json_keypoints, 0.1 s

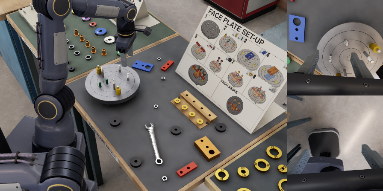R 398 -198 310, 0 0 -100, 0 -100 0, 110. L 173 564 148, 0 -1 -100, 6 -100 1, 66. Base. Camera 650 -456 1046, -26 66 -70, 93 36 -1
{"right": {"points": [397.8, -198.6, 430.4, 397.8, -133.5, 310.5, 397.7, -263.5, 310.4]}, "left": {"points": [173.1, 565.4, 268.1, 175.8, 520.9, 148.7, 170.9, 606.6, 147.5]}, "base": [0.0, 0.0, 0.000]}

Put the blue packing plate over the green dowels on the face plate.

{"right": {"points": [398.7, -198.8, 430.1, 398.7, -133.7, 310.1, 398.5, -263.7, 310.0]}, "left": {"points": [171.8, 622.3, 257.4, 172.5, 579.7, 137.3, 169.8, 665.5, 137.6]}, "base": [0.0, 0.0, -0.001]}
